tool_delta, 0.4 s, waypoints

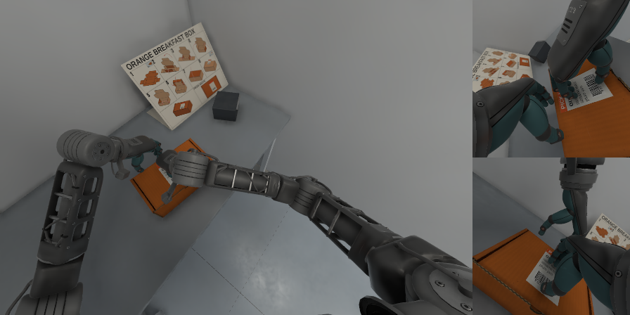R -215 533 241, -11 99 8, -76 -13 63, 44, tips 15 18 125, 21 77 126, 3 77 126, -13 76 121. L -299 516 277, -21 98 -2, -50 -13 -86, 59, tips 15 -9 124, 21 -81 126, 4 -85 125, -12 -85 122. Base. Camera 1434, 0 87 49, 100 0 0

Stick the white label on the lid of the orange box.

R499499506499499500498t499501499i500499500m500500500r500500500 L497502485499500500502t500500500i500497500m500500500r500500500 B500500500
